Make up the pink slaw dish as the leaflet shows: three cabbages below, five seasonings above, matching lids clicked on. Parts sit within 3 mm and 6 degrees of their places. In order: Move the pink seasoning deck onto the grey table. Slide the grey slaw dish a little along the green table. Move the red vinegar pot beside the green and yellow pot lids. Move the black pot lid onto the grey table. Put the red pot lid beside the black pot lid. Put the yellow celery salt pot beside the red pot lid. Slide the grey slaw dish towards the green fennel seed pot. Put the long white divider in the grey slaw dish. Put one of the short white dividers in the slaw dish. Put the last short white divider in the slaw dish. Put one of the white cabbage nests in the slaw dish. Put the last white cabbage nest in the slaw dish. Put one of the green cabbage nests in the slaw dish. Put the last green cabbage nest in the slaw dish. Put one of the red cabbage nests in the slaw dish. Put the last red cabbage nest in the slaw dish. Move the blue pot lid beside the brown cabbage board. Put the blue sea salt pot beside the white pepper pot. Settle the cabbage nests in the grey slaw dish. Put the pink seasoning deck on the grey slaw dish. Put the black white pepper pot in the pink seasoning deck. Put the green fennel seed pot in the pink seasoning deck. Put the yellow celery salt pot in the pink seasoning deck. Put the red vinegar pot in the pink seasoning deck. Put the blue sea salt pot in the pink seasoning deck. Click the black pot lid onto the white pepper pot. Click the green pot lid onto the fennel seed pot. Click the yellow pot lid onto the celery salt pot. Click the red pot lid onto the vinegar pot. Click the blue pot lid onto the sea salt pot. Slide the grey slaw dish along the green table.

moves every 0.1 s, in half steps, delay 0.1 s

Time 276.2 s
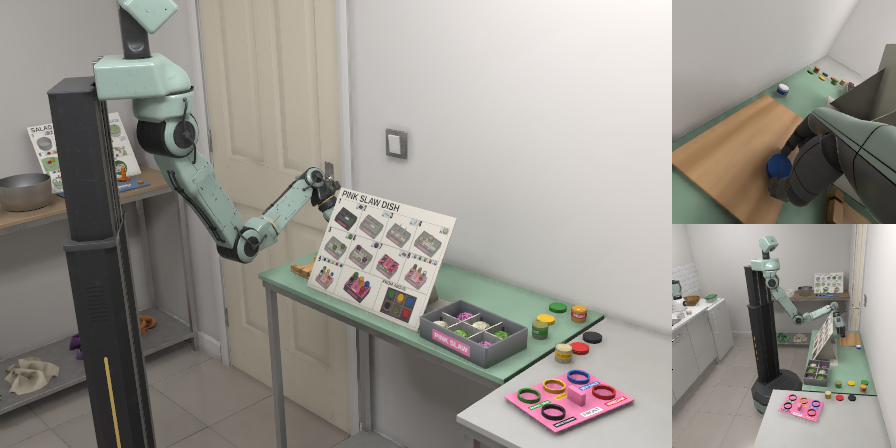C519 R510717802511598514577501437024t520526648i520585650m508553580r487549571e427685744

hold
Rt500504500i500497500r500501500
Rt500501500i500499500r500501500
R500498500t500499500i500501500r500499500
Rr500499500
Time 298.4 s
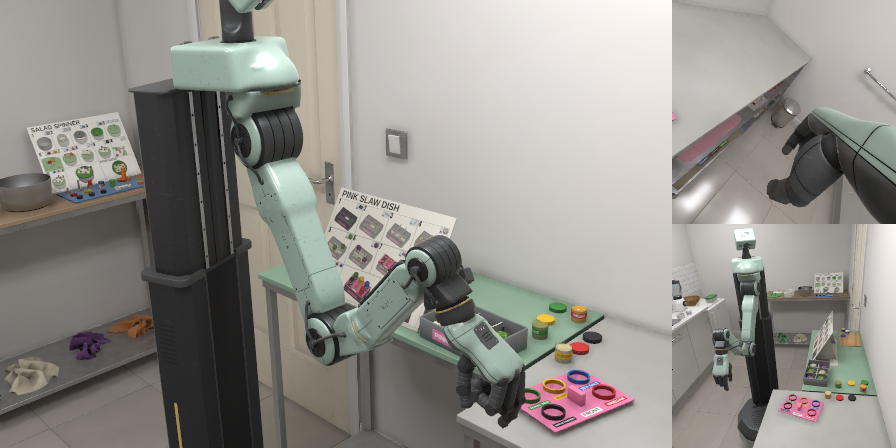C519 R560677524489599509579514440030t519522649i519590650m508552590r487548579e497672581

B500500565
B500500566
B500500568
B500500568
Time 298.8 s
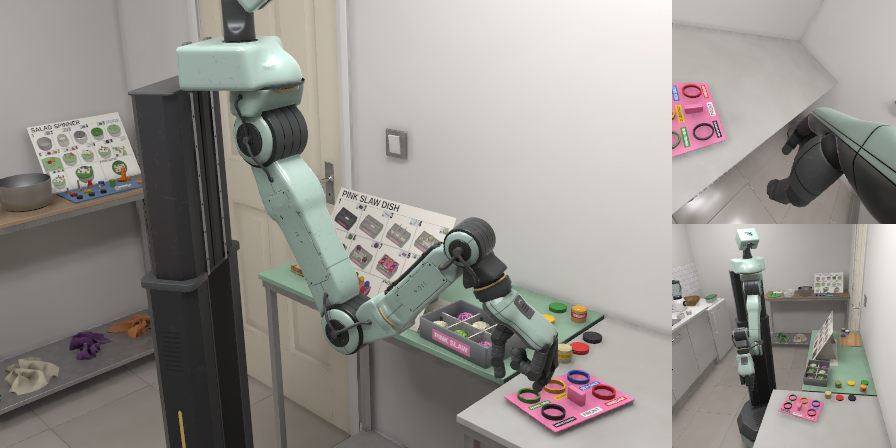C519 R577677546488599507588514455030t519522649i519590650m508552590r487548579e503672589

B500500568
B500500567
B500500566
B500500565
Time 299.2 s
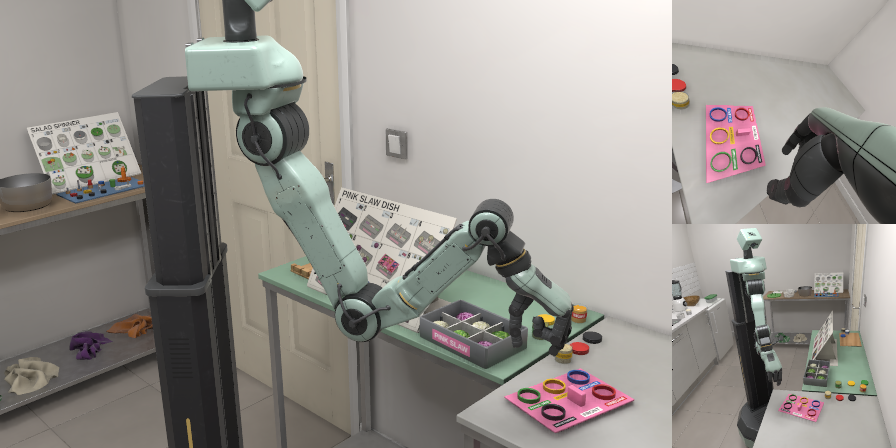C519 R591677575487599504596514475030t519522649i519590650m508552590r487548579e509672602

B500500564
B500500561
B500500558
B500500554
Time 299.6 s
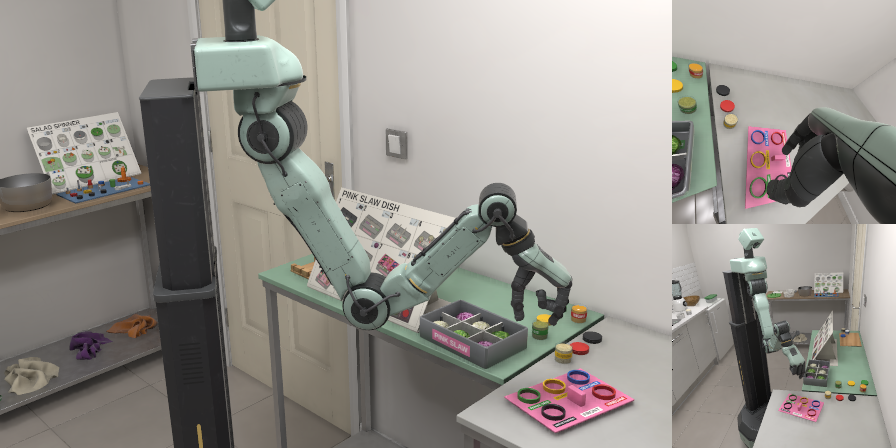C519 R598677604486599501599514494030t519522649i519590650m508552590r487548579e512672615

B500500551
B500500547
B500500542
B500500538
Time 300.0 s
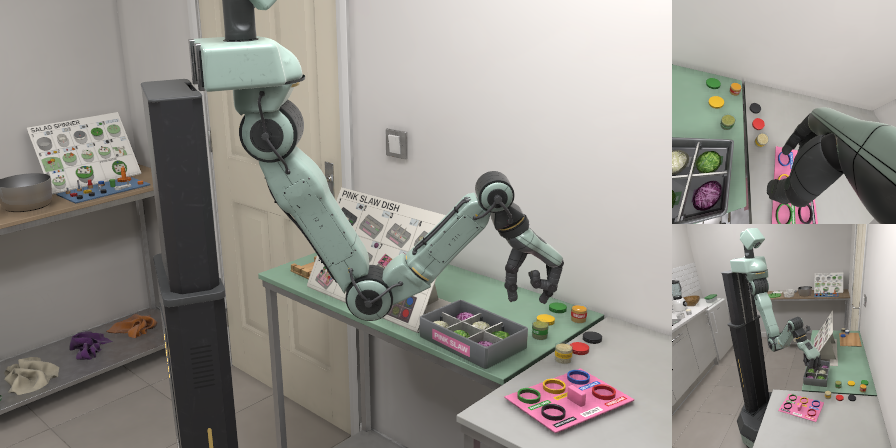C519 R599677628486599499599514509030t519522649i519590650m508552590r487548579e513672626

R499500497 B500500533
B500500528
B500500522
B500500517
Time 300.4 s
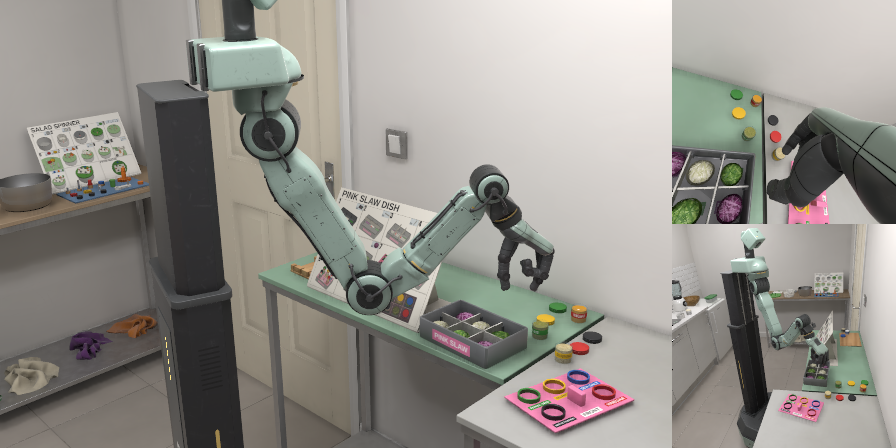C519 R598677642486599498597514519030t519522649i519590650m508552590r487548579e513672632

R501500498 B500500511
B500500506
hold
hold
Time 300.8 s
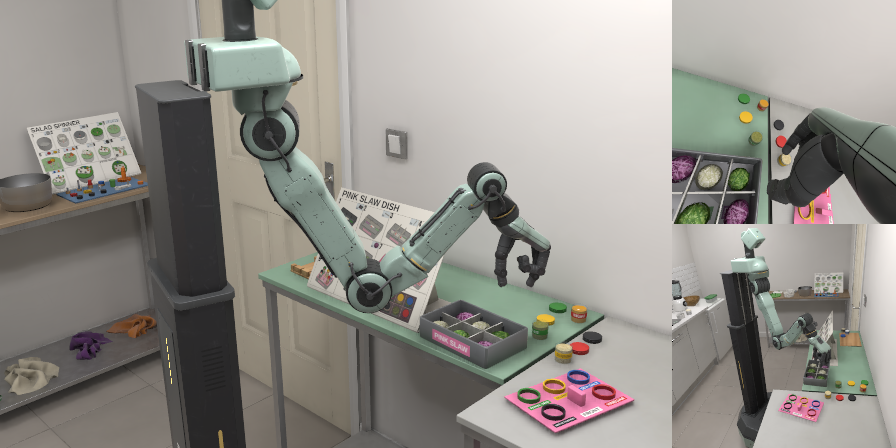C519 R597677647486599497597514522030t519522649i519590650m508552590r487548579e512672635

R500504500t500501500i500499500
R499520504t500504500i500495500
R498542511t500508500i501492500
R497566515500498500500t500510500i501490500
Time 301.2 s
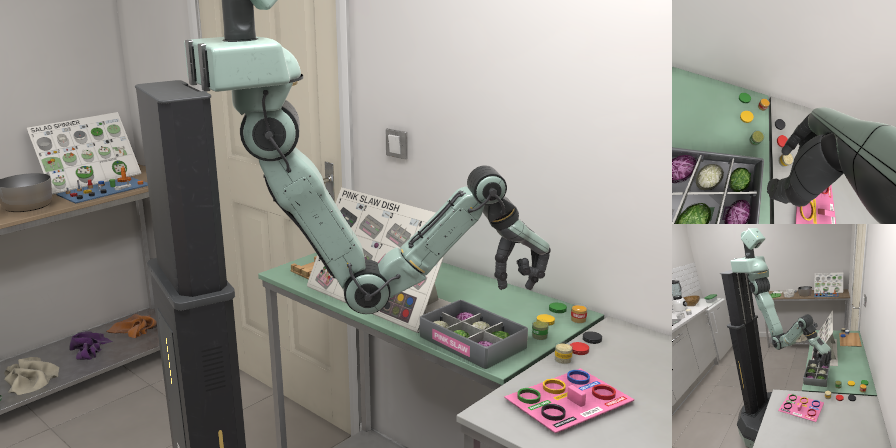C519 R598680647486599498597514522027t519524649i519587650m508552590r487548579e511673635

R498578518t500510500i501494500
R497566515t500504500i501494500
R498546511i500499500
R498522506498498499500t501505498i501492498m499500499r500500499
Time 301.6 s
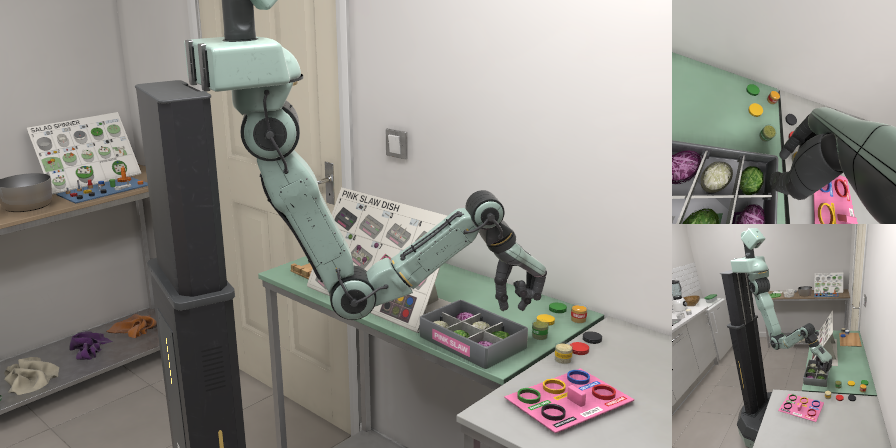C519 R597695651486599497596514523012t520534649i521578650m508552590r487548579e503677636

R499506502t500501500i500499500m499500500r500500501
Rt500503499i500497499r500500501
Rt500507498i501493498m500500497r500501498
Rt500500501i500501500m501500500r500501500
R499500502i499504501m500500501r500500501
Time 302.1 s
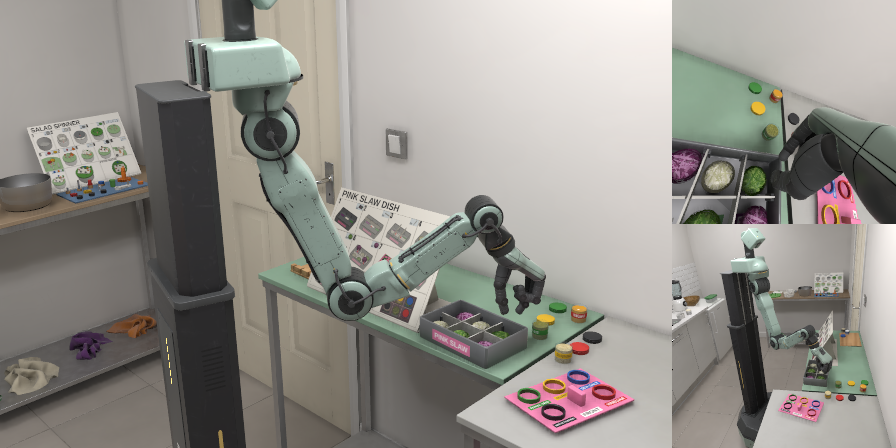C519 R597697651486599496596514523006t520538648i521573649m508552589r487548579e502677636

hold
R500500500t500498500
hold
hold
R482504488501508496500
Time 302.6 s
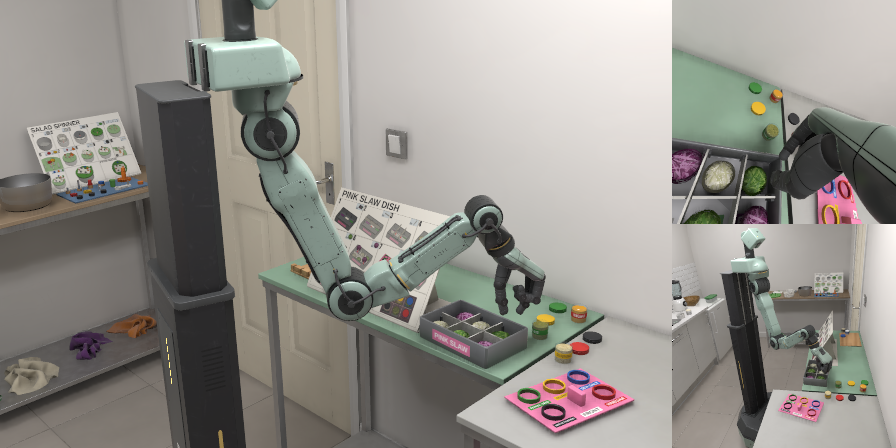C519 R597697651486599496596514523010t520536649i521576650m508552590r487548580e502677636

R462510474502516489500
R443516463503522485500
R432522458502524482500
R437528461501522484500
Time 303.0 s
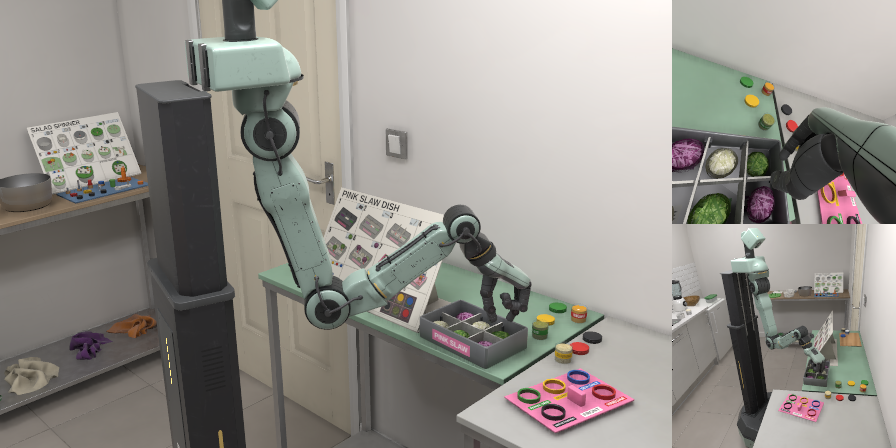C519 R588700645495600499599505510010t520535649i521576650m508552590r487548580e489681635

R450532471501518488500
R474538485501510496500
R493542495500504500500
R501534498
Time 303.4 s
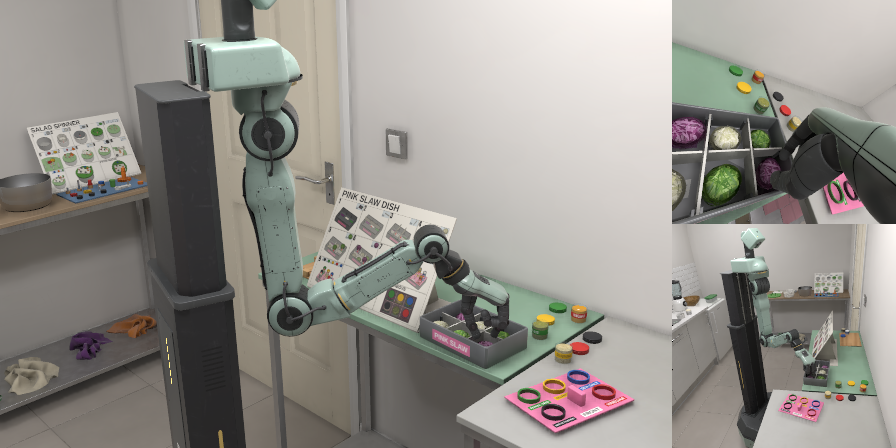C519 R579707640502600501600498500010t520535649i521576650m508552590r487548580e469684634

R500520500
R499508502
R499502504
R500502507
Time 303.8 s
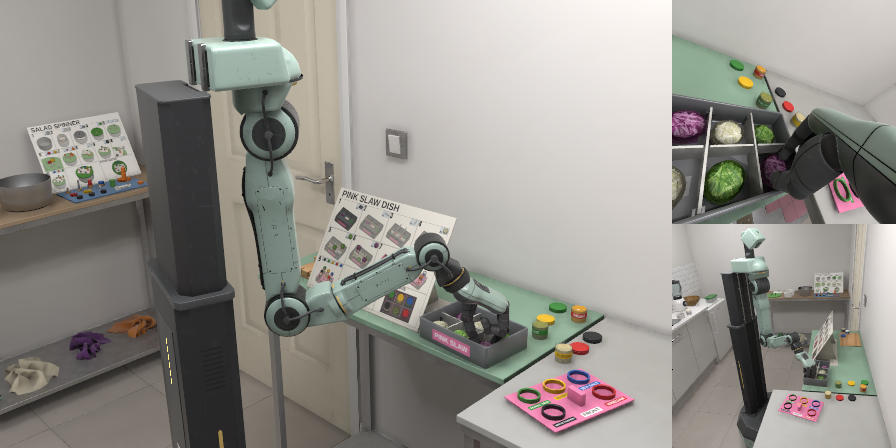C519 R579711640502600500600498499010t520536648i521577650m508552590r487548580e468684634

hold
R499502504
R499500504
R499494504i500500501
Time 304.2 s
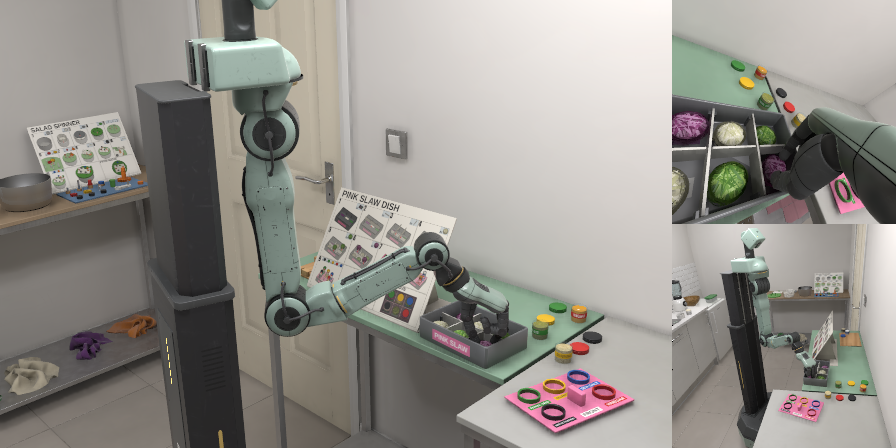C519 R579711641502600500600498499010t519536648i521577650m508552590r487548580e468684634

R498486506
R488474514
R475468526500504500500i500500499
R456480547500506500500
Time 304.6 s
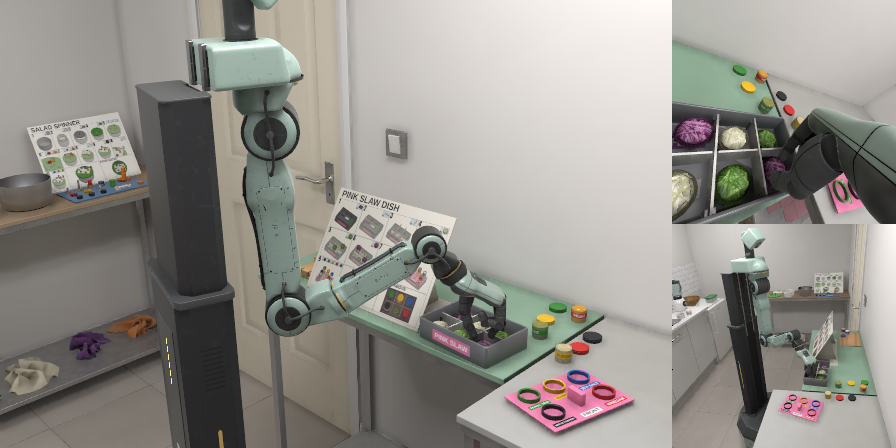C519 R577707644502600500600498499010t520535649i521577651m508552590r487548580e468684634

R442498560500506500500
R454516549500504500500
R475528526
R492528509502502501500
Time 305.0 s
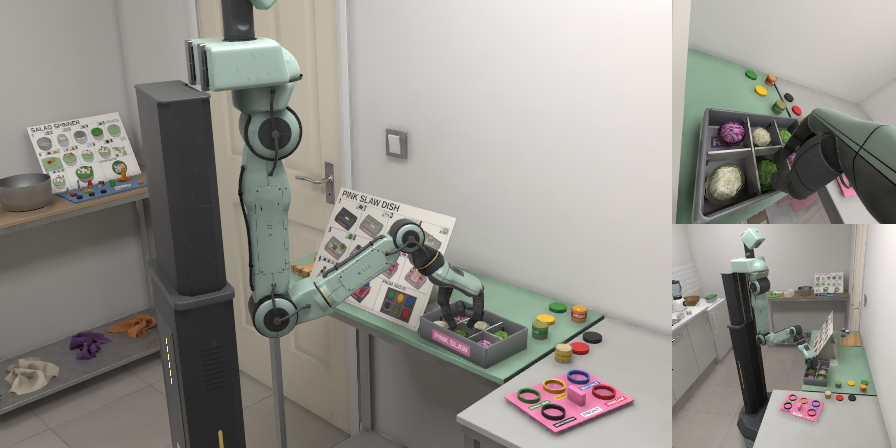C519 R567707654503600499600497495010t520535649i521577650m508552590r487548580e459684632

R499520502
R503510499
R503504499
R506502499t500502500i500499500m500500499r500500499
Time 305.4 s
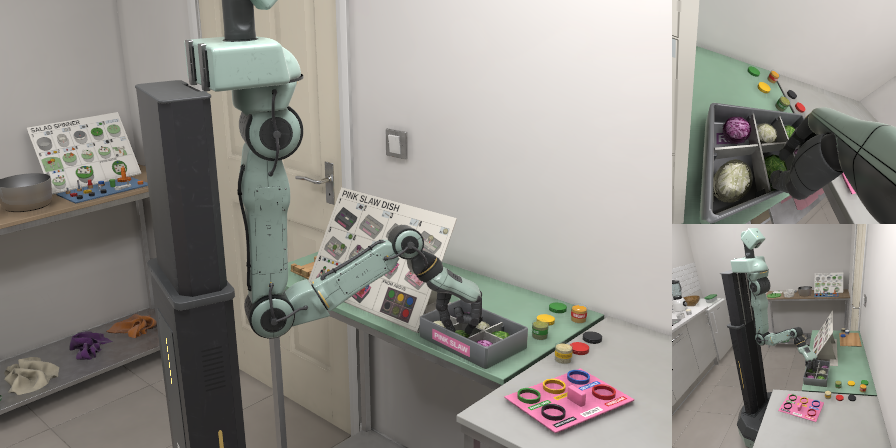C519 R567711655502600500600498494010t520536648i521577650m508552590r487548580e457684632

R506502499t500506499i500495499m500500497r500500497
R506502499t500508498i501493498m500499496r500500496
R506502499t500509498i501492498m500500496r500500496
R506502499t500504499i500498499m500500496r500500496
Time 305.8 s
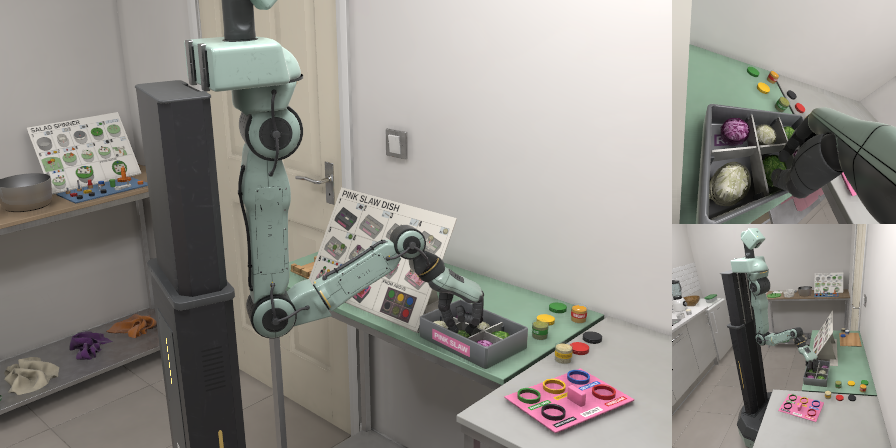C519 R568711655502600500600498494004t520540648i521572649m508552587r487549577e458684632

Rt500502500i500499500m500500496r500500497
R503496499t501501500i500501501m500500496r500500497
R501488503t501500500i499502501r500501498
R490474515500496500500t500498500m500501500r500501500
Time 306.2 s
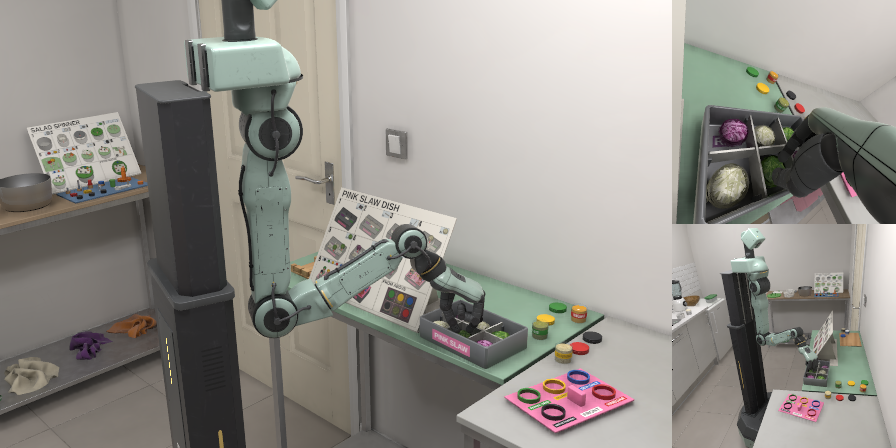C519 R569710655502600500600498494003t520541648i521572649m508552582r487549573e459684632

R475468529500492500500t499495501i499504501m500500504r500499507
R457480548500490500500r500499507
R445498562500488500500t500497501m500500503
R458516547500488500500m500500503
